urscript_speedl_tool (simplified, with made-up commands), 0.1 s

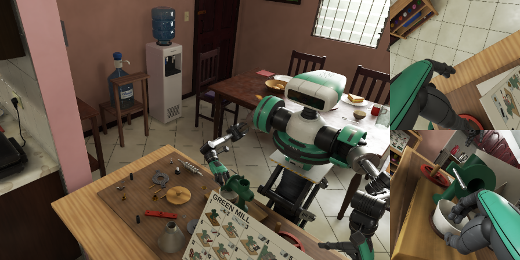R 186 960 1036, 20 87 -45, 37 -49 -79, 23, tips 15 28 124, 23 65 126, 6 66 125, -10 40 66, -22 39 59. L 444 736 492, -40 87 28, -68 -49 54, 96, tips 15 12 123, 23 -106 124, 6 -106 125, -10 -40 67, -22 -38 61. Base. Camera 1026, 2 52 85, 100 -4 0

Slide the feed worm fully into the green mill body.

right: speedl(in_tool([-0.001, 0.020, -0.080, 0.00, 0.00, 0.00]), a=5)
right: rq_move(195)
right: set_thumb([0.000, 0.000, 0.000])
right: set_index([0.000, 0.000, 0.000])
right: set_middle([0.000, 0.000, 0.000])
right: set_ring([0.000, 0.000, 0.000])
right: set_little([0.000, 0.000, 0.000])
left: speedl(in_tool([-0.026, 0.031, -0.064, 0.00, 0.00, 0.00]), a=5)
left: rq_move(32)
left: set_thumb([0.000, -0.060, 0.000])
left: set_index([0.000, 0.050, 0.000])
left: set_middle([0.000, 0.050, 0.000])
left: set_ring([0.000, 0.000, 0.000])
left: set_little([0.000, 0.000, 0.000])
set_base([0.000, 0.000, 0.00])
